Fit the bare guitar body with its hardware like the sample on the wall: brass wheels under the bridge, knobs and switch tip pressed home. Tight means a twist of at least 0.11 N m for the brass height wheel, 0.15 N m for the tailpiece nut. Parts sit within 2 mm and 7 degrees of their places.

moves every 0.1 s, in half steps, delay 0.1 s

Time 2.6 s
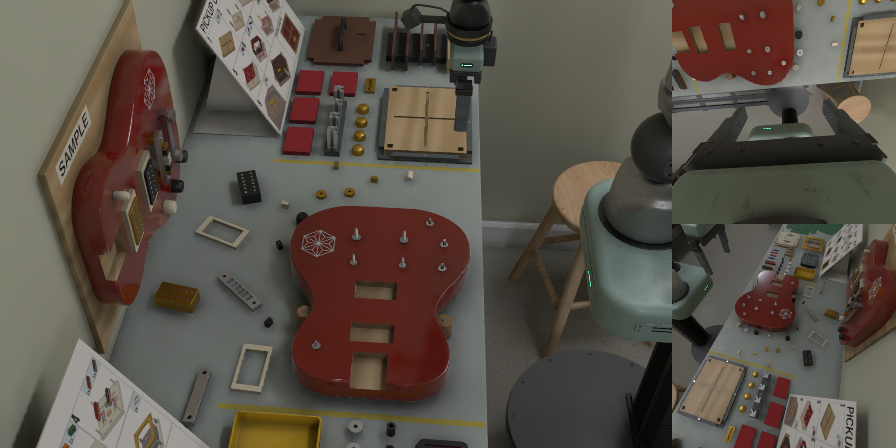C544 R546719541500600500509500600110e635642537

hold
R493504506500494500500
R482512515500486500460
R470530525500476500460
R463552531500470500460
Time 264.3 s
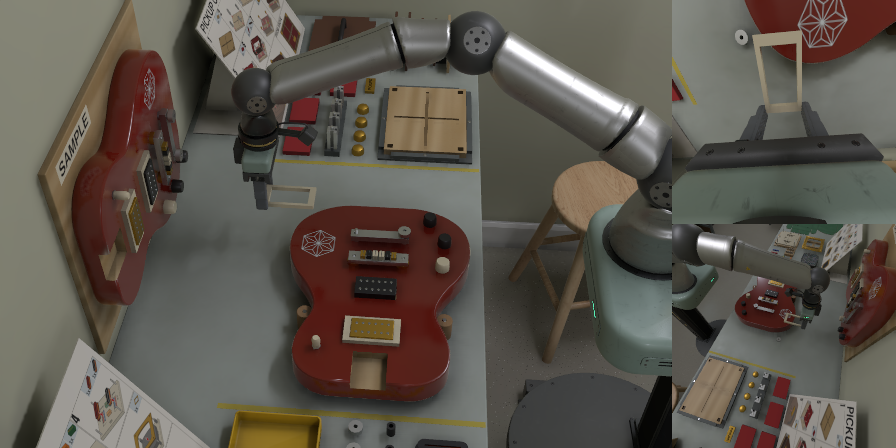C544 R466774544499600500491500400049e554695555

R564508425
R564506423
R564506425
R564506425
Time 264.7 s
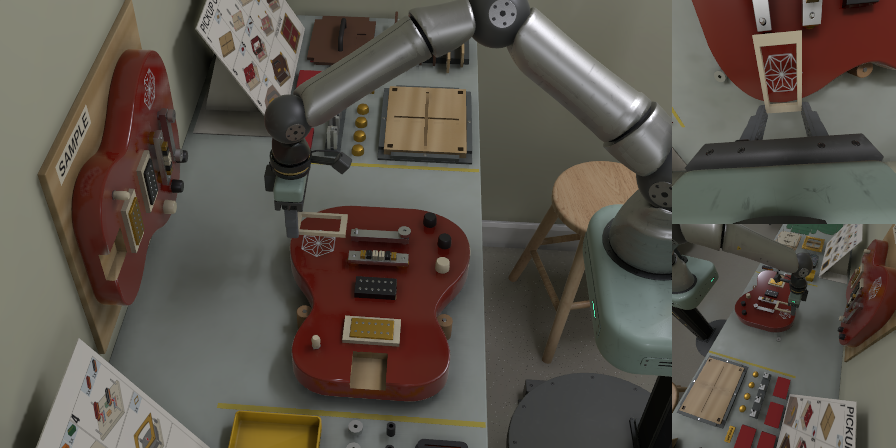C544 R480776528499600500491500400049e561683553

R564506425
R564508425
R562508425
R558508430
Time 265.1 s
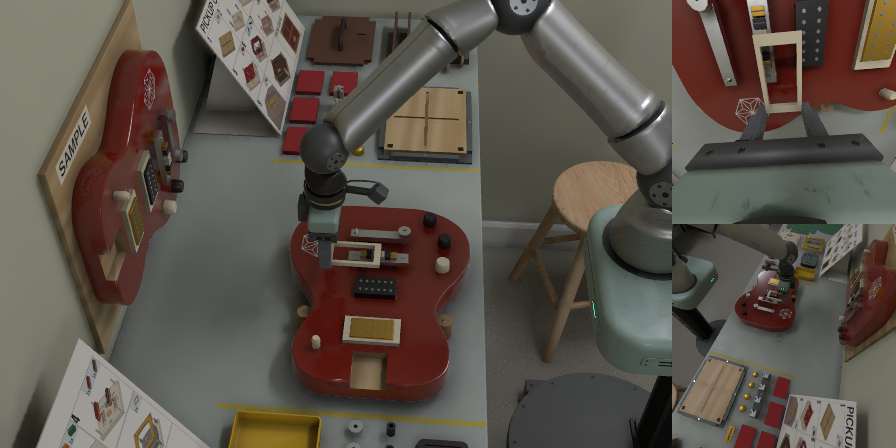C544 R494777511499600500491500400049e565674547

R541516453
R520524475
R507518492
hold
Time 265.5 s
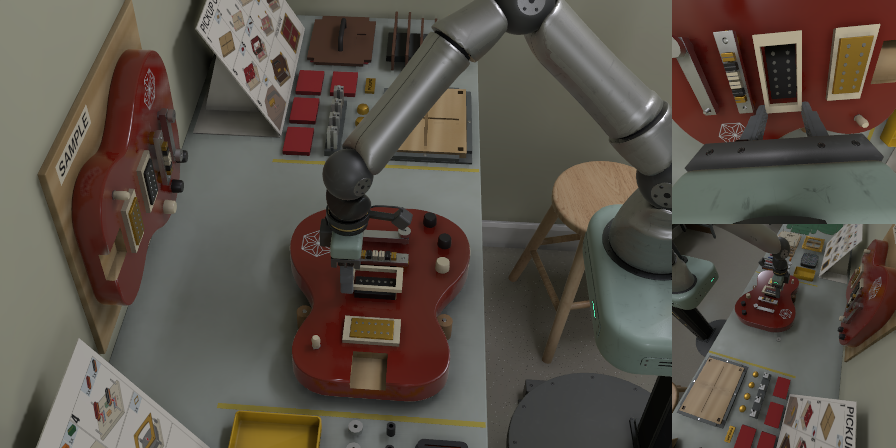C544 R500781504499600500491500400049e565673544

R500500500
hold
R500502500
R500508500
R497512501
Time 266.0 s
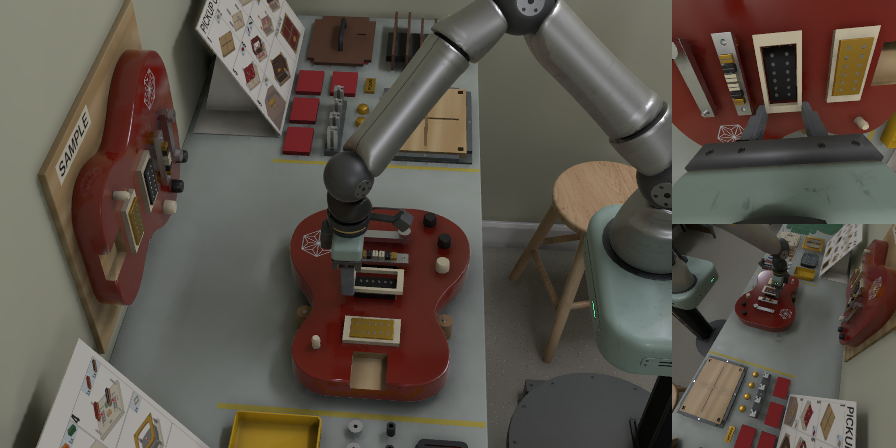C544 R500782504499600500491500400049e565674544

R497514501
R500514500
R501516498
R500516500
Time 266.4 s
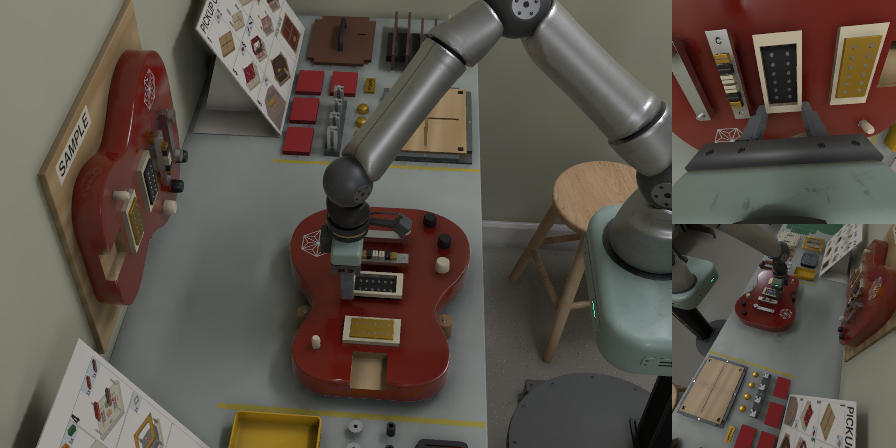C544 R500785504499600500491500400049e563675544

R499510502
hold
R500502500
hold
R500502500500500500510
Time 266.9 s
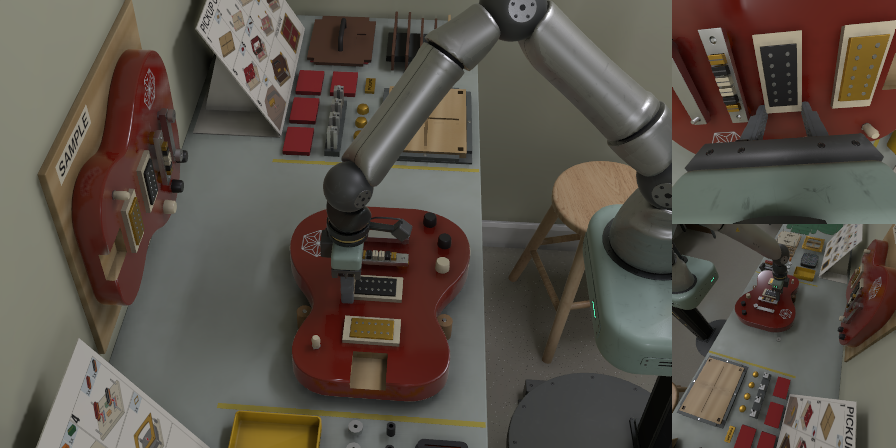C544 R500787504499600500491500400049e562676544

R500502500500500500508
hold
hold
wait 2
R500472500
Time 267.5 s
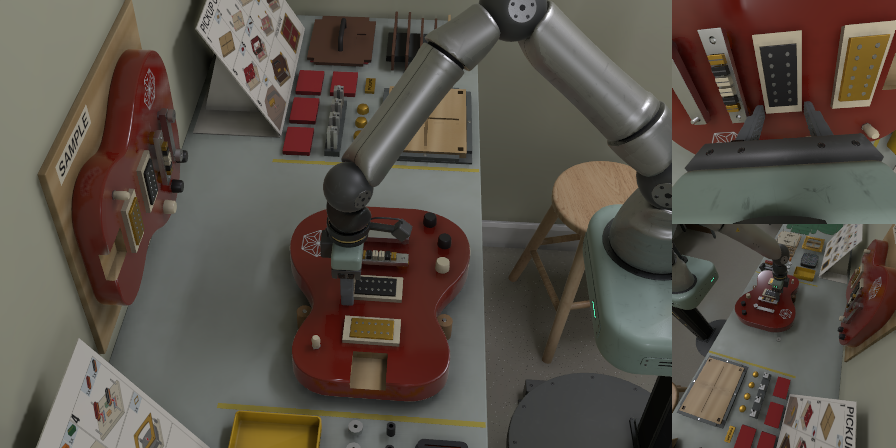C544 R500787504499600500491500400057e562676544

R500444506500502500500
R495436530502514501500
R488448555500528500478
R484476579500542500500
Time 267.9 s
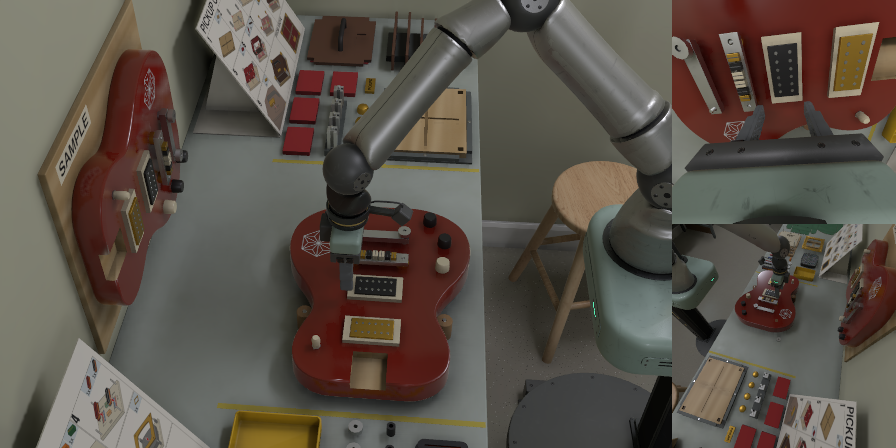C544 R499776508499600501484500401057e569670546

R482504596500550500500
R481518599500550500500
R482518602500552500500
R482518602500552500500
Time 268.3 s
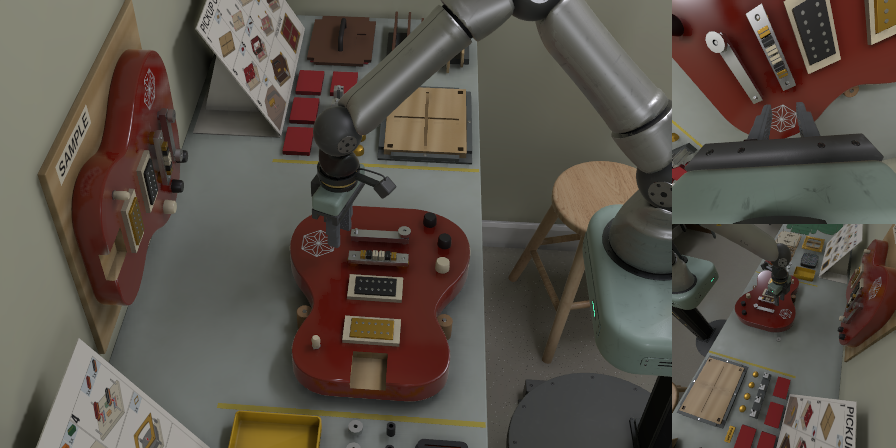C544 R495776529499600500448500414035e570671552

R479520603500552500500
R480520601501552498500
R481520598501550498500
R485534582500540500500
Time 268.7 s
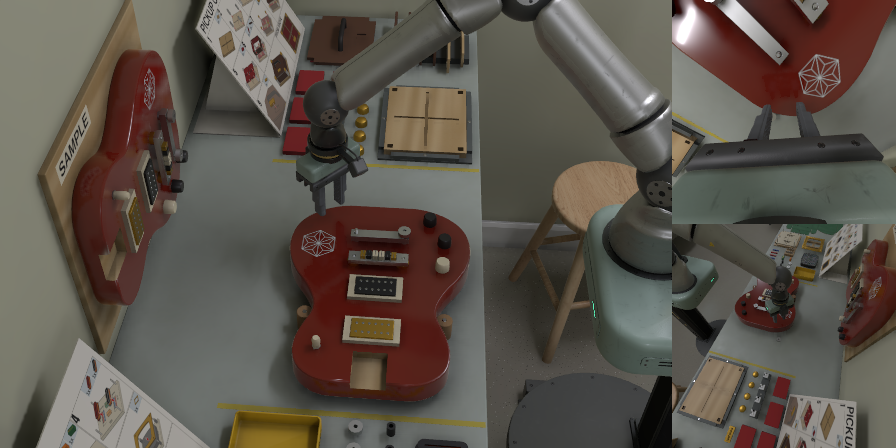C544 R491780552500600500419500442035e568677558

R489550560500530500500
R495556532500516500500
R498550510
R500530500501500503500
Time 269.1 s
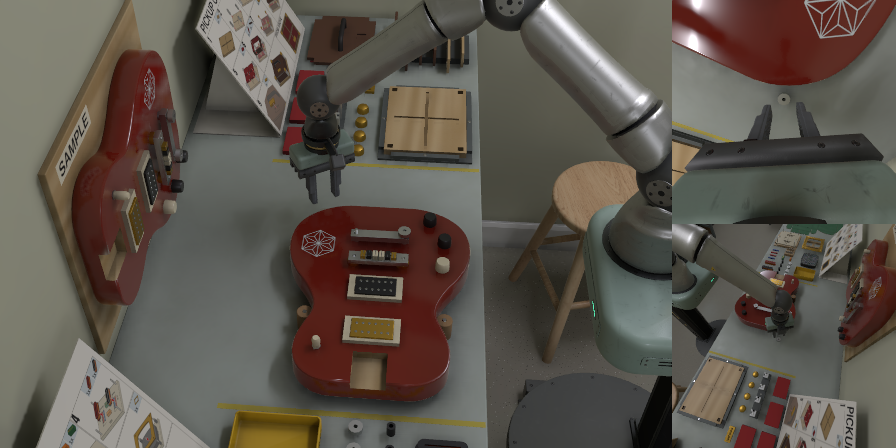C544 R489791563501600500409501458035e564684562

hold
hold
hold
R500518500
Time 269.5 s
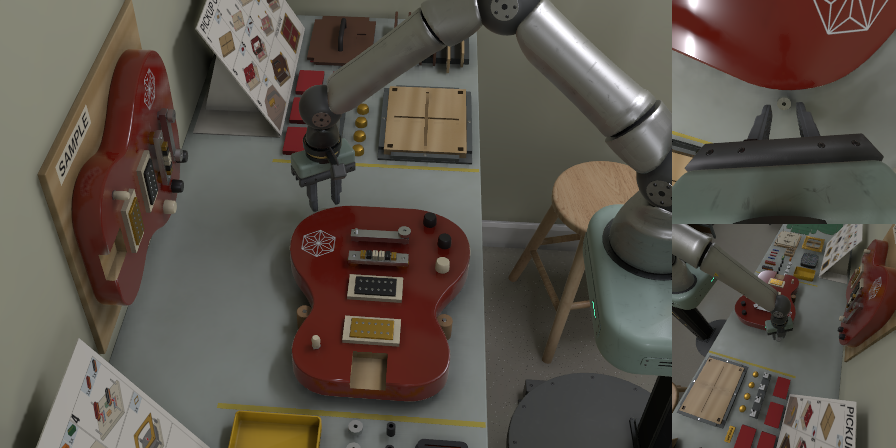C544 R489794563500600500409500458035e564684562

R500534500e490520509
R500534500e490520509
R500522500
R500510500
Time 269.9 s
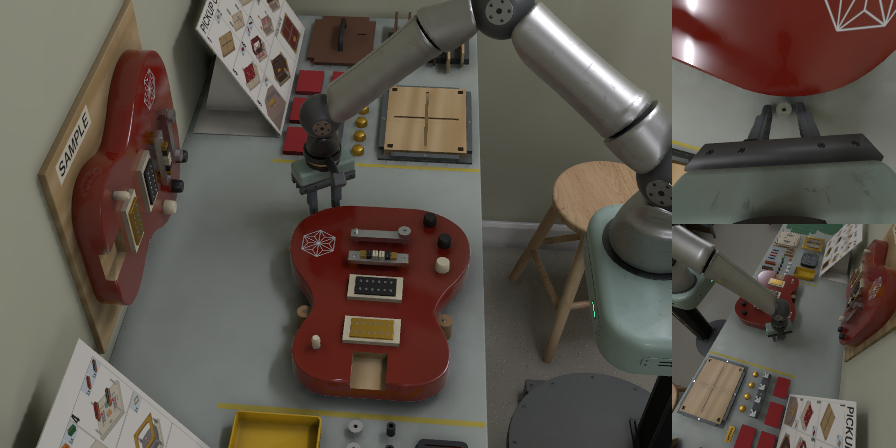C544 R489800563500600500409500458035e562688563

hold
R500500500500500500465
hold
hold
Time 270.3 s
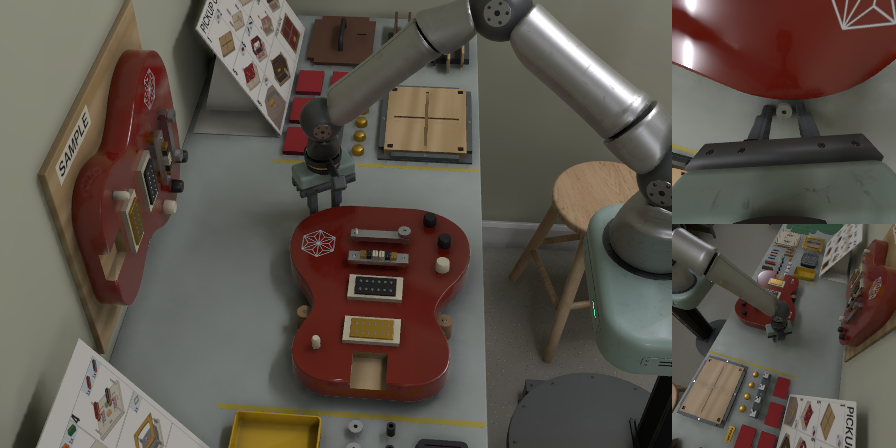C544 R489800563500600500409500458022e562688563

hold
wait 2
R501476498
R501450496500498500500
R505434491500490500500
